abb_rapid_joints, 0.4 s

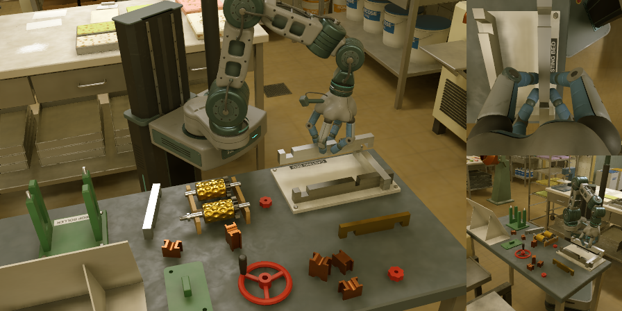R joints 19 -57 4 119 8 66 -72, 444 89 84, -10 -15 -98, -22 97 -12, 26, tips 0 -23 156, 23 0 157, 0 23 156, -23 0 157. Torso joints 577. Base. Camera 1043 -877 817, -58 59 -56, 73 68 -5
MoveAbsJ [19.5,-57.4,3.8,119.5,8.2,66.1,-71.5], vmax, fine, tool0;
g_MoveTo 26.5;
Set_thumb [0.0,-22.7,156.3];
Set_index [22.8,0.0,156.6];
Set_middle [0.0,22.8,156.3];
Set_ring [-22.9,0.0,156.5];
Set_torso [577.4];
Set_base [0.0,0.0,0.0];

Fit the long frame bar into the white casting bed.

MoveAbsJ [19.7,-57.4,4.9,120.8,7.6,63.7,-71.0], vmax, fine, tool0;
g_MoveTo 11.6;
Set_thumb [0.0,-0.7,144.3];
Set_index [-13.0,0.0,132.7];
Set_middle [0.0,-12.0,133.4];
Set_ring [13.1,-1.0,132.5];
